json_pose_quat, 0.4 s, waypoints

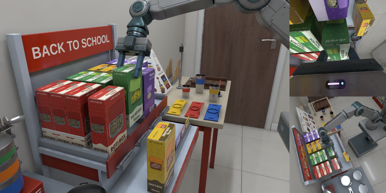R 709 122 292, 6 56 -82, -99 11 0, 54. Base. Camera 451 785 478, 27 -90 -35, -96 -28 -2
{"arm": {"position": [0.709, 0.122, 0.292], "rotation": [0.220, -0.636, 0.713, 0.199], "gripper": 0.054}, "base": [0.000, 0.000, 0.000]}

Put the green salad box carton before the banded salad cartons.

{"arm": {"position": [0.710, 0.122, 0.272], "rotation": [0.223, -0.636, 0.712, 0.199], "gripper": 0.050}}
